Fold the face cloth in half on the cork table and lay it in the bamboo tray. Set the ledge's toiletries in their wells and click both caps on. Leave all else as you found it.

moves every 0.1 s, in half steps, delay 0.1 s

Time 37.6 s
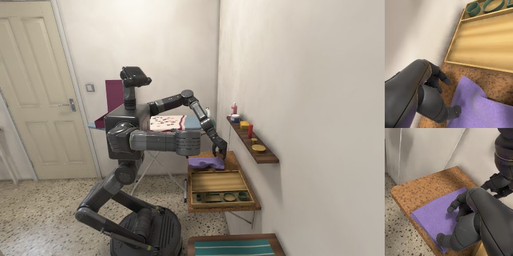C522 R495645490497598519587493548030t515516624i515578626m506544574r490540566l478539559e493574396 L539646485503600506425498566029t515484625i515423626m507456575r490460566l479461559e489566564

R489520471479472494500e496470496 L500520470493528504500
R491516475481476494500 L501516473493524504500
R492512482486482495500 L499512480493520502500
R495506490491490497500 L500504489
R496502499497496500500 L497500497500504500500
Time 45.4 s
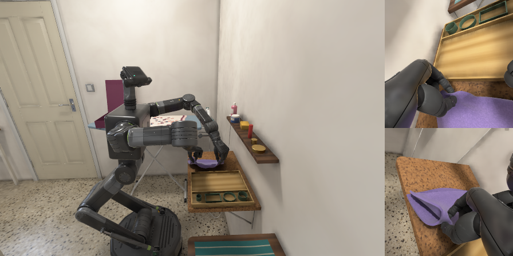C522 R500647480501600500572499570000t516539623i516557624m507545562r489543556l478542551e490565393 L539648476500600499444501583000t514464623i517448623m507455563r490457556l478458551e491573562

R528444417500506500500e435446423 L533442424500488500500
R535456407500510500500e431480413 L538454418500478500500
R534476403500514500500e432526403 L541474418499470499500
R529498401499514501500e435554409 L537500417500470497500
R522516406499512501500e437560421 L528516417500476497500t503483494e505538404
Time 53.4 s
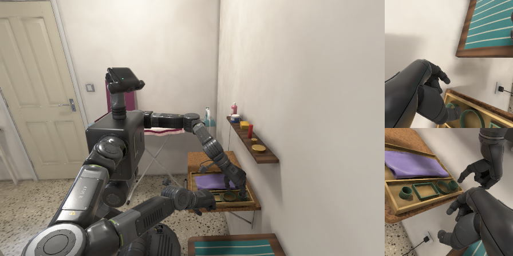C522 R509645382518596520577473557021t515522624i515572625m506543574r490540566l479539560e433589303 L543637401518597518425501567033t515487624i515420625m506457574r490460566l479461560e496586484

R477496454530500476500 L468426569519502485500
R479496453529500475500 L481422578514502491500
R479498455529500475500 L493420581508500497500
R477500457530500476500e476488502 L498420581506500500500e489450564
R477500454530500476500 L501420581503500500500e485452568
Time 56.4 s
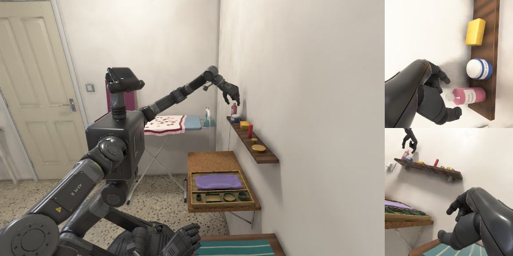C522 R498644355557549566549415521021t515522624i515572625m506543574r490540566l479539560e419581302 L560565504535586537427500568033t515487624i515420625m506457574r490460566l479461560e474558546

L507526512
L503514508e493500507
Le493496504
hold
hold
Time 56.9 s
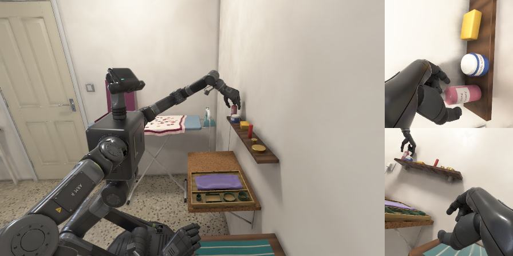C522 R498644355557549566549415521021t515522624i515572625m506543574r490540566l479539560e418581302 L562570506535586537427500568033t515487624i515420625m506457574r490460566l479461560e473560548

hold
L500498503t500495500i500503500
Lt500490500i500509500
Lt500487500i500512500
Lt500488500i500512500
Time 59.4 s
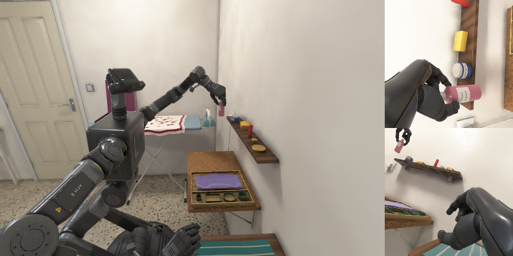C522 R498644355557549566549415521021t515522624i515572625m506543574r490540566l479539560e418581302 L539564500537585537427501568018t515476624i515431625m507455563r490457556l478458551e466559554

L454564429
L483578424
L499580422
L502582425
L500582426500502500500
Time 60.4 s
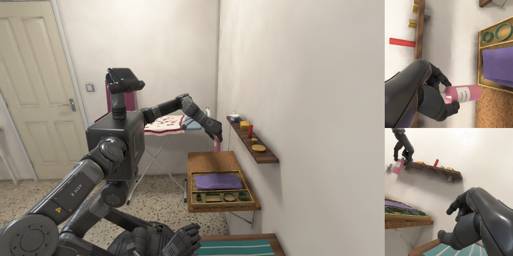C522 R498644355557549566549415521021t515522624i515572625m506543574r490540566l479539560e418581302 L531605459537584539427500568018t515476624i515431625m507455563r490457556l478458551e483566537

L517570420
L528560417e536528418
L541550415500500497500e531526408
L551540413e525524406
L560532416t500483496e518522407
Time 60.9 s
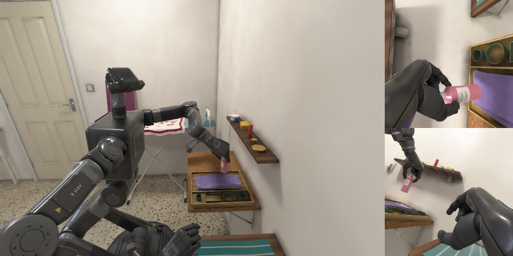C522 R498644355557549566549415521021t515522624i515572625m506543574r490540566l479539560e418581302 L539623437537584540427500568018t515476624i515431625m507455563r490457556l478458551e494575515

L565526416500502497500e512522402
L567526417
L561526426500502497500e500542407
L540532455e497546439
L516538482500500497500
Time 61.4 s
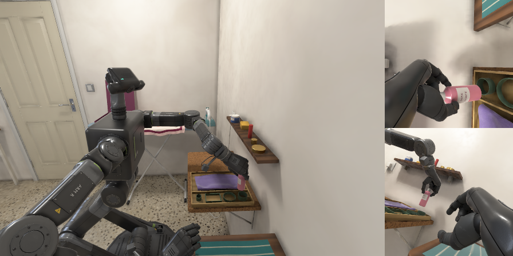C522 R498644355557549566549415521021t515522624i515572625m506543574r490540566l479539560e418581302 L555632415538583540427500569018t514476624i515431625m507455563r490457556l478458551e497583490

L504522498
L500506503
hold
hold
L499510504499500501500
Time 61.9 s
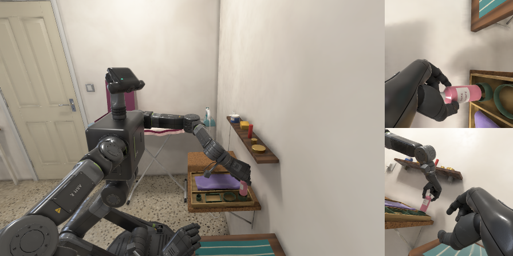C522 R498644355557549566549415521021t515522624i515572625m506543574r490540566l479539560e418581302 L557636414539583540427501568018t514476624i515431625m507455563r490457556l478458551e496588486

L499522504494500503500
L499528504
L499528504499500501500t501488497i502513497
L499516501t500496499i501504499e497520494
L497504500t500501500i500499500
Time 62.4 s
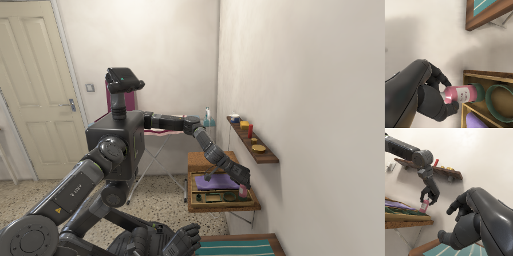C522 R498644355557549566549415521021t515522624i515572625m506543574r490540566l479539560e419581302 L557643414537584539427501568018t514476624i515431625m507455563r490457556l478458551e496592487

Lt500501500
Lt500502500i500498500
Lt500502500i500498500
Lt500505500i500495500m500501502r500501501l500501501
Lm500501505r500501502
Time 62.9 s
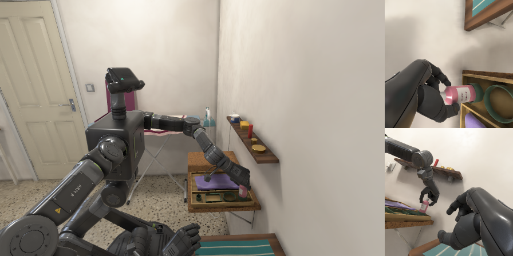C522 R498644355557549566549415521021t515522624i515572625m506543574r490540566l479539560e419581302 L557643414537584539427501568022t514479624i515428625m507455563r490457556l478458551e496593487

Lt501503500m500501506r500502506l500501504
Lm500500506r500501504l500501504
Lm500500506r500501507l501501506
Lm500501505
Lr500501504l500500503
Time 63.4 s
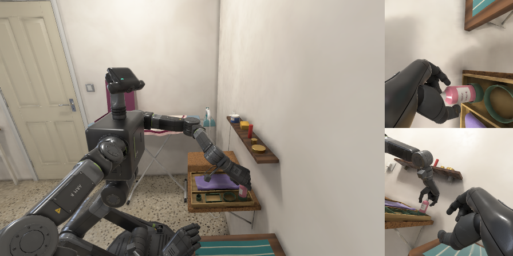C522 R498644355557549566549415521021t515522624i515572625m506543574r490540566l479539560e419581302 L557643414537584539427501568027t515482624i515424625m507456571r490459563l478460556e496593487

Ll500500502
Lm500500501r500500501
L499494501
L493466496
L483436492t500503500i500497500
L466424510500504500500t500509500i500492500
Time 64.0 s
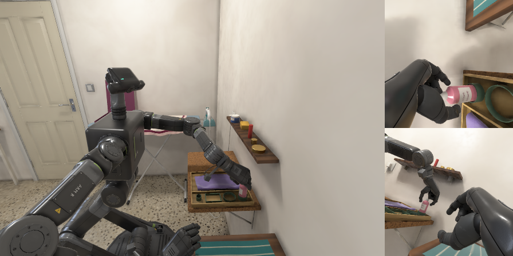C522 R498644355557549566549415521021t515522624i515572625m506543574r490540566l479539560e419581302 L556640413537584539427501568027t515483624i515424625m507457574r490460566l478461559e496592487

L452424534500506500500t500514500i500486500
L448424555500514500500t500517500i500483500e504456575
L454420564501524499500t500513500
L465412561501532499500
L475400553501536499500
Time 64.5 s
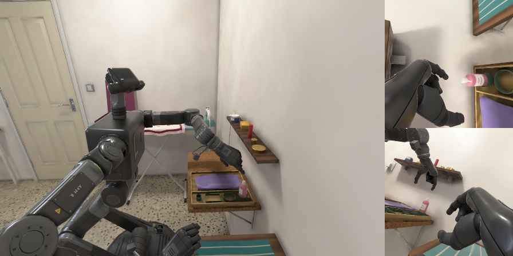C522 R498644355557549566549415521021t515522624i515572625m506543574r490540566l479539560e418581302 L546620422542584534435502576054t515500624i514406625m507457574r490460566l478461559e497581502

L480394547503538500500
L482394546503538500500
L482398546500538500500e475458562
L485396551500540500500
L492400555501540499500
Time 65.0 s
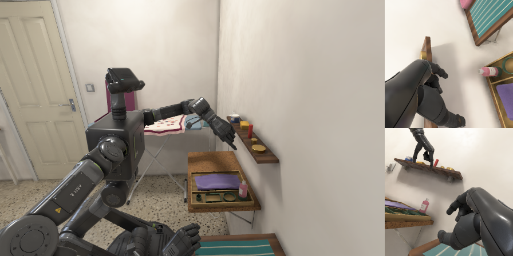C522 R498644355557549566549415521021t515522624i515572625m506543574r490540566l479539560e419581302 L540593434553583519465501594057t515503624i514404625m507457574r490460566l478461559e491570522

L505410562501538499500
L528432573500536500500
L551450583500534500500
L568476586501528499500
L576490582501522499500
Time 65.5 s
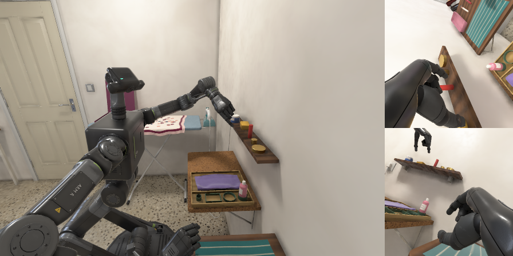C522 R498644355557549566549415521021t515522624i515572625m506543574r490540566l479539560e419581302 L545572451557582500499501600057t515503624i514404625m507457574r490460566l478461559e486568533

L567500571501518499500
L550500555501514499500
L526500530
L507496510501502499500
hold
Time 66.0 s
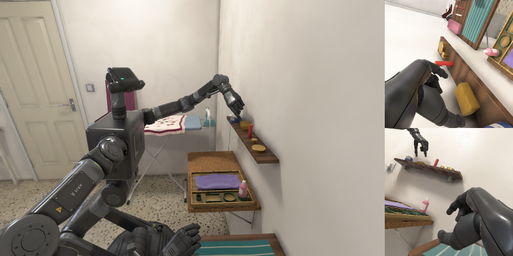C522 R498644355557549566549415521021t515522624i515572625m506543574r490540566l479539560e419581302 L560571466557582492514500599057t515503624i514404625m507457574r490460566l478461559e487571533

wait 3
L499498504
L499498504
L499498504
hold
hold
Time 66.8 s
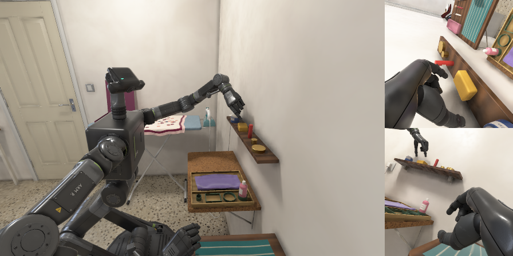C522 R498644355557549566549415521021t515522624i515572625m506543574r490540566l479539560e419581302 L560571467557582492514500599057t515503624i514404625m507457574r490460566l478461559e487570533

L485504478499498501500
L476512458499496501500e501500499
L495530462
L519544482
L528546493
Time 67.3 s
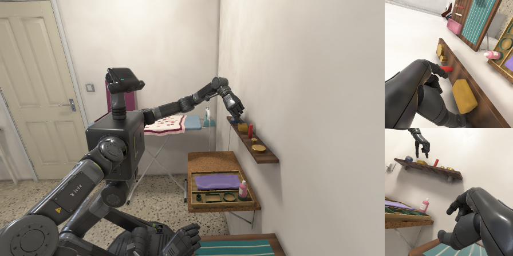C522 R498644355557549566549415521021t515522624i515572625m506543574r490540566l479539560e419581302 L559576460557582493512500599057t515503624i514404625m507457574r490460566l478461559e487571532

L523534499
L510516501
L501504501
hold
hold
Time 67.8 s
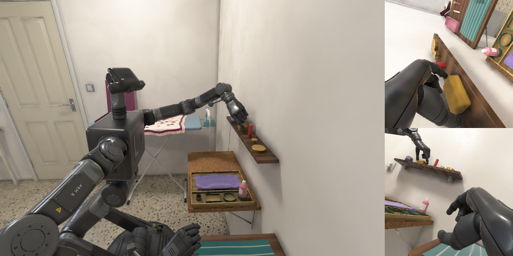C522 R498644355557549566549415521021t515522624i515572625m506543574r490540566l479539560e418581302 L563582459557582493513500599057t515503624i514404625m507457574r490460566l478461559e489575530

Lt500497500i500503500
Lt500491500i500508500
Lt500488500i500512500
Lt500488500i500512500
Lt500493500i500505500
Lt501496500i501504500m500500499
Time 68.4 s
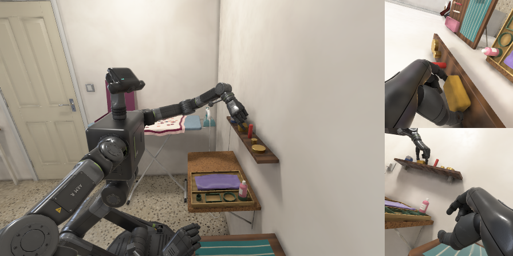C522 R498644355557549566549415521021t515522624i515572625m506543574r490540566l479539560e418581302 L563582459557582493513500599043t515493624i514414625m507457574r490460566l478461559e489575530

Lt501490500i502510500m500500497r500500497l501500498
Lt501486500i502514500
L497496503m500500497r500500497l501500497
L494484503t500484499i500515499m500500497r500500497
L492470503m500500497r500500497l500500498
L486464500t500485499m500500497r500500497l500500498
L480468501m500500497r500500497l500500498
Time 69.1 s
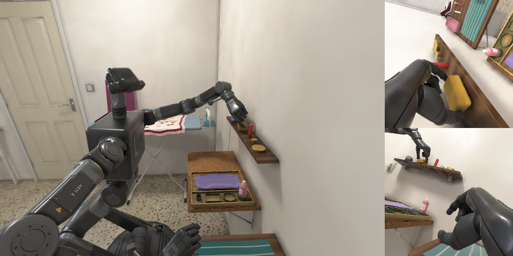C522 R498644355557549566549415521021t515522624i515572625m506543574r490540566l479539560e419581302 L562579459557582493513500599041t515492625i515415625m507457569r490460561l479460556e489574530

L484478502
Li502515499m500500497r500499497l500499498
hold
L499498501
Lm500499498r499499499l500499498
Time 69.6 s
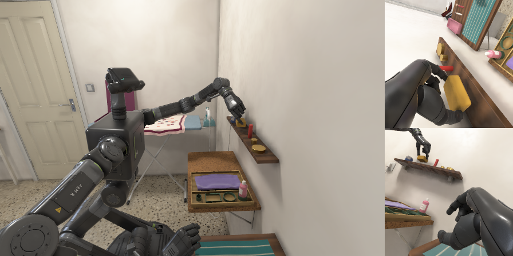C522 R498644355557549566549415521021t515522624i515572625m506543574r490540566l479539560e419581302 L560575459557582493512500599041t515492625i515415625m507457565r490459558l479460553e488572530

hold
hold
L497498500m500499499r500499499
hold
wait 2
L474498492500488500500
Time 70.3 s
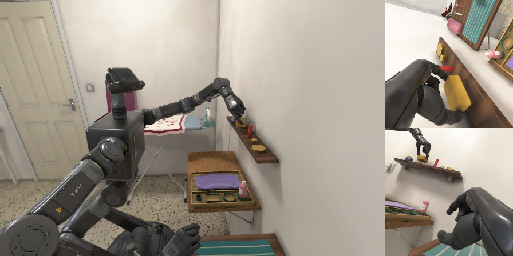C522 R498644355557549566549415521021t515522624i515572625m506543574r490540566l479539560e419581302 L560575459557582493512500599042t515492625i516415626m507455562r490458556l478459551e488572530

L450500480500476500500e483490530
L428500471499468499500
L423502469499464499500
L420502466500462500500
L422506466499460501500
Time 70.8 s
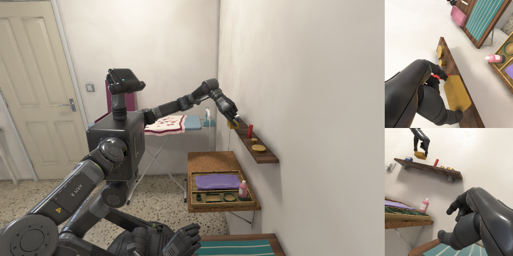C522 R498644355557549566549415521021t515522624i515572625m506543574r490540566l479539560e418581302 L547576453558582505490500600042t515492625i516415626m507455562r490458556l478459551e485569535

L429514464499460501500
L439526462499462501500
L453542462499462501500t501485499i500515499r500499500
L462558459500460500500
L473572458500460500500
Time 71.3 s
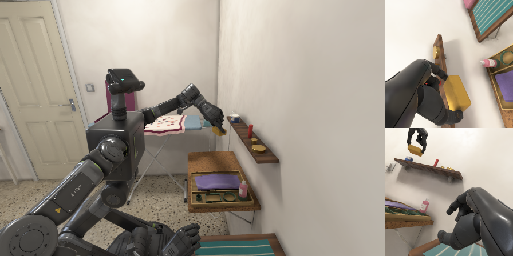C522 R498644355557549566549415521021t515522624i515572625m506543574r490540566l479539560e418581302 L529582444552582525456501590042t515492625i515415626m507455562r490457556l478459551e487562529

L482582455500462500500
L486588457499462501500
L487590455499460501500e524522407
L487592455499460499500
L489590457500462497500
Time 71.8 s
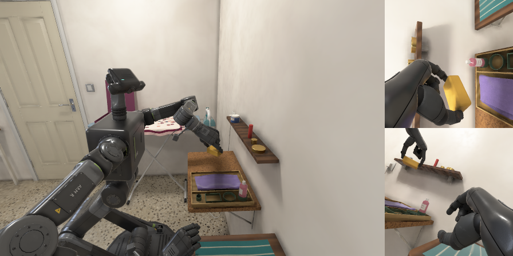C522 R498644355557549566549415521021t515522624i515572625m506543574r490540566l479539560e418581302 L524605432539582542426500567042t515493624i514415625m507455562r490457556l478459551e494565507

L489592457500462500500
L490588458500460500500
L492582462500462500500
L495574465499462499500e489546418
L499564472499462499500
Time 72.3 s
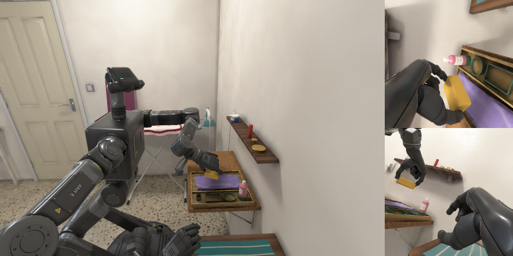C522 R498644355557549566549415521021t515522624i515572625m506543574r490540566l479539560e419581302 L521629421522582554407501537042t515493624i514415625m507455562r490457556l478459551e496579482

L505552477499462499500e481554433
L508542483500462500500e477560443
L509542487500466500500
L507544493500478500500
L504544498499490499500
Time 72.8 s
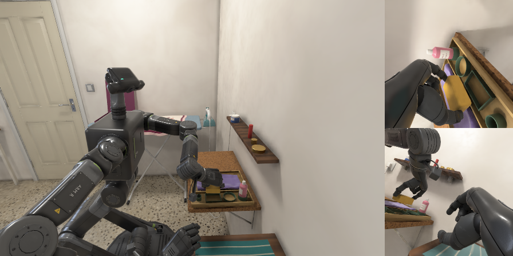C522 R498644355557549566549415521021t515522624i515572625m506543574r490540566l479539560e418581302 L522644414502582558400501502042t516493625i514415625m507455562r490457556l478459551e491593466

L500528503e493530493
L499508501e496516496
hold
hold
L499506499499500501500
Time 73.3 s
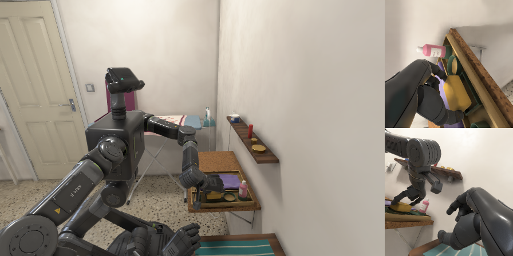C522 R498644355557549566549415521021t515522624i515572625m506543574r490540566l479539560e418581302 L522651414499582557400501497042t516493625i514415625m507455562r490457556l478459551e489598464

L499514499496500504500
L500518500
L500516503t499488500i501511500
L499510501t500496500i501504500e496514496
Lt500501500i500499500e496510496
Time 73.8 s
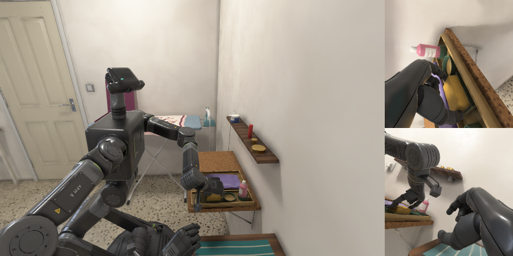C522 R498644355557549566549415521021t515522624i515572625m506543574r490540566l479539560e418581302 L522654413498583556400499497042t515493625i514415625m507455562r490457556l478459551e489600464

Li500499500
Lt501502500i500498500
Lt500502500i500498500
Lt500505500i500495500m500501502r500501501l500501501
Lm500501506r500500503l501502503
Lr500502506l500502505
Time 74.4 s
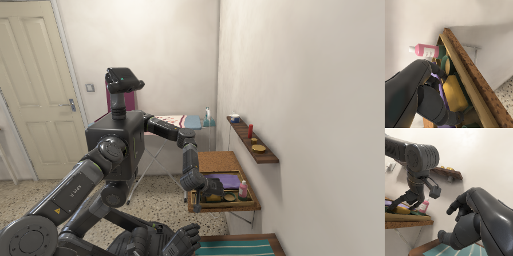C522 R498644355557549566549415521021t515522624i515572625m506543574r490540566l479539560e418581302 L522655413498583556400499497048t516496625i515411625m507455563r490457556l478459551e488601464

Lm500500506r500501503
Lm500500506r500503504l500500502
Lr500502504l500499503
Lm500500504
hold
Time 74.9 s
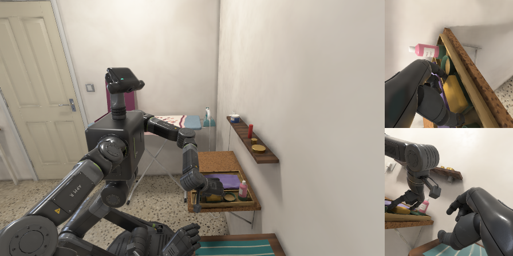C522 R498644355557549566549415521021t515522624i515572625m506543574r490540566l479539560e418581302 L522655413498583556400499497052t516499625i515408625m507456572r490460563l478461556e489601464

Lr500499501l501500501
Lr500499501l501501502
Ll500501501
L500498503l500501501
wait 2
L503468494t499495500i500505500
L508436488t499489500i500511500
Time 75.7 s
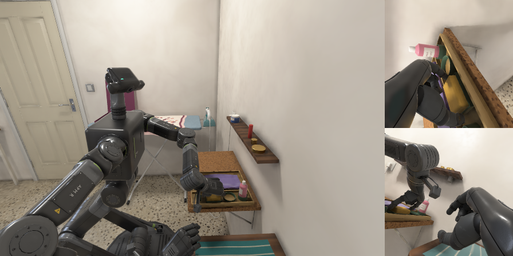C522 R498644355557549566549415521021t515522624i515572625m506543574r490540566l479539560e418581302 L522654413498583556400499497052t516499625i515408625m507456574r490460566l478461560e489601464

L527416495500502500500t499489500i500511500
L544408506500506500500t500489500i500511500
L553404514499508501500t500490500i500512500
L549402515497512500500t500491500i500505500e512426519
L537398519499518499500t500493500i500506500e512412528
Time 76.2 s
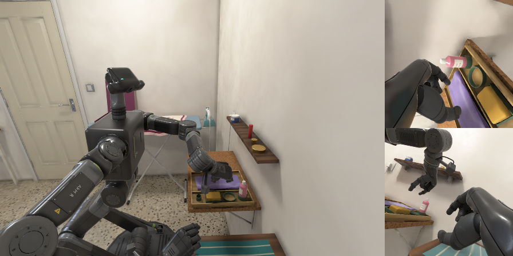C522 R498644355557549566549415521021t515522624i515572625m506543574r490540566l479539560e418581302 L532631413500583555400499502028t515483625i515425626m507456574r490460566l478461560e491590464

L526392522499524499500t501499499i501505499e510404539
L515392522497530500500t501500500i500503500e507414548
L509392522496532502500t500498500i500503500e500412552
L506392522496532502500t500492499i500506499m500501498r500500499l501500499e492416553
L506390522497534500500t500499500i500501500m500501500r500500501l501500500e488420551
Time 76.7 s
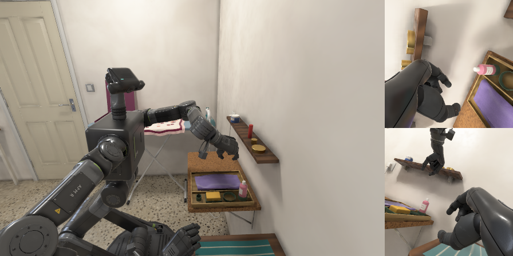C522 R498644355557549566549415521021t515522624i515572625m506543574r490540566l479539560e418581302 L538603418514584552404499527021t515479624i515430625m507456574r490460566l478461560e493565477

L506390522497534500500t500501500i500498500e485430549
L509392525497534503500t500503501r500500501e480434547
L515394525497532503500t500501500e477440542
L526398525497532500500e481456535
L555420524497528500500
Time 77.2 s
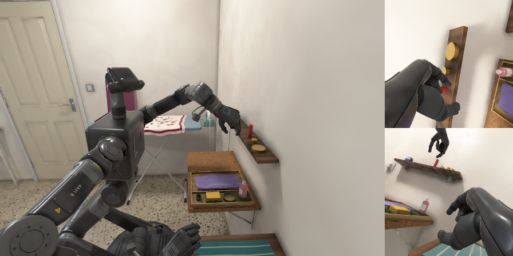C522 R498644355557549566549415521021t515522624i515572625m506543574r490540566l479539560e419581302 L542574423528586543417499555020t515478624i515429625m507457574r490460566l479461560e488546490

L580442523497522500500
L581466519497516500500
L564482513497512500500e501500479
L536492509
hold
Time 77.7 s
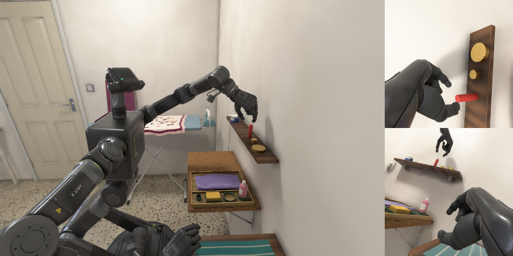C522 R498644355557549566549415521021t515522624i515572625m506543574r490540566l479539560e419581302 L560563428533587536427500568020t515478624i515429625m507457574r490460566l479461560e488545490

hold
L497498503501500499500
hold
hold
L506516508
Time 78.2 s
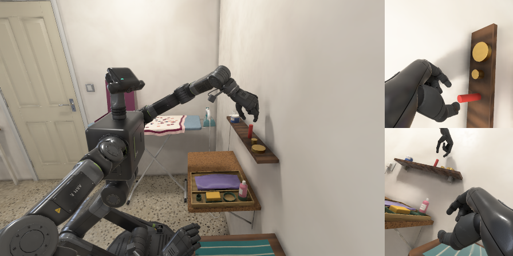C522 R498644355557549566549415521021t515522624i515572625m506543574r490540566l479539560e418581302 L561563428534587536427500569020t515478624i515429625m507457574r490460566l479461560e488545490

L510534515
L515542519
L516540521
L512532517
L507524512
